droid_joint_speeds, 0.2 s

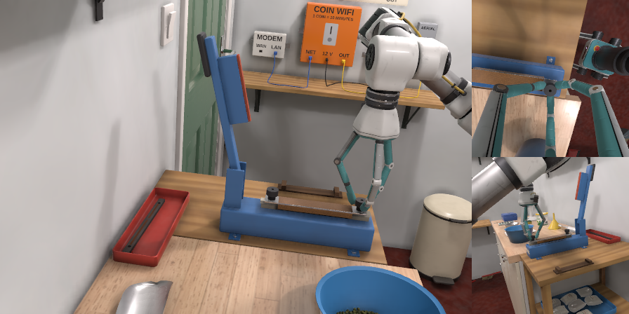R joints 136 7 -83 113 123 -88 -61, 412 146 94, -1 0 -100, -98 21 1, 20, tips 0 -16 199, 14 8 199, -14 8 199. Torso joints 165. Camera 439 1080 545, 23 -89 -39, -96 -28 8

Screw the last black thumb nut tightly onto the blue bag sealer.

[0.31, 0.00, -0.32, 0.01, 0.21, 0.35, 1.99, 0.97, 0.000, -0.007, 0.004, 0.010, 0.000, 0.005, -0.010, 0.004, 0.005, 0.012]
